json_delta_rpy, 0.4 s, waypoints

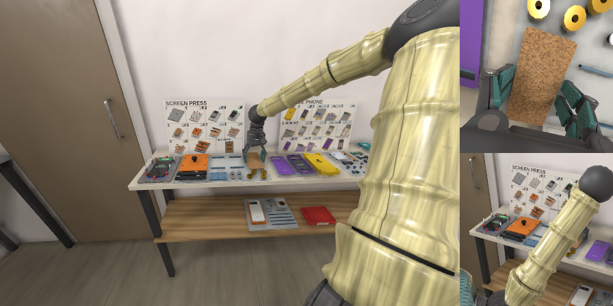R 625 -549 24, 0 0 -100, 52 85 0, 80. Base. Head -35 28. Camera 125 -52 431, 72 -50 -48, -57 -82 0

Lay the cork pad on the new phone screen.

{"arm": {"position": {"x": 0.5, "y": 1.1, "z": 8.9}, "grip": 0.64}}
